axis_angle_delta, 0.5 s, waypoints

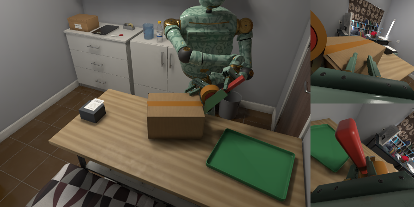R 580 47 259, 85 -37 -38, 1 -70 71, 22. L 477 -142 175, 59 -80 -10, -80 -60 1, 30. Base. Camera 1591 -293 919, -80 -4 -60, -3 100 -2

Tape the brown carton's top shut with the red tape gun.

right position: 0.1 -2.7 1.9; rotation: 1.00 0.01 -0.03 8.1; gripper: 0.0
left position: 0.1 0.1 -1.3; rotation: 0.76 0.64 0.09 2.6; gripper: 3.0
base: 0.0 0.0 0.0
